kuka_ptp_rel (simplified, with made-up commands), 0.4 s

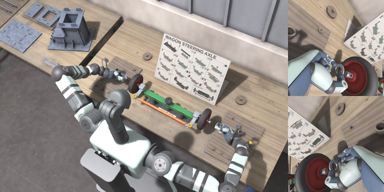R joints 124 90 43 104 29 -39 11, 444 -295 102, 3 100 -1, 64 -3 -77, 14, tips 14 21 90, 14 57 92, 5 38 52, -9 36 47. L joints 146 60 -17 103 -31 -40 37, 446 295 100, 1 -100 -2, -63 -2 77, 14, tips 15 -20 91, 14 -56 92, 5 -38 53, -8 -36 47. Torso joints 706. Base. Camera -306 -552 1743, 37 36 -86, 55 -83 -11

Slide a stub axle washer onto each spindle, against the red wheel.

R: PTP_REL {A1 -0.47, A2 -1.28, A3 -0.60, A4 1.45, A5 -1.49, A6 0.88, A7 0.86}
R: GRIP(0.5)
L: PTP_REL {A1 -4.82, A2 0.70, A3 5.10, A4 -1.38, A5 -0.56, A6 -2.48, A7 -0.09}
L: GRIP(0.3)
